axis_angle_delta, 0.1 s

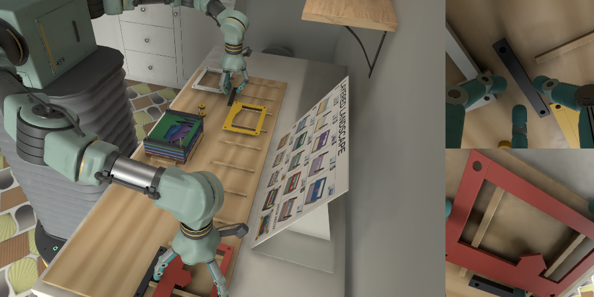R 639 -404 843, -1 0 -100, -3 -100 0, 142, tips 0 -84 145, 74 43 144, -73 42 145. L 525 299 863, 0 0 -100, 100 7 0, 34, tips 0 25 147, 21 -12 146, -21 -13 147. Base. Camera 770 -735 1499, -19 73 -66, 96 28 3

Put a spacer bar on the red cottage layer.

right position: 0.0 0.0 -0.1; gripper: 12.8; thumb: 0.0 0.8 0.2; index: -0.8 -0.5 0.2; middle: 0.8 -0.4 0.2
left position: 0.0 0.0 0.0; gripper: 3.4; thumb: 0.0 0.0 0.0; index: 0.0 0.0 0.0; middle: 0.1 0.1 0.0
base: 0.0 0.0 0.0
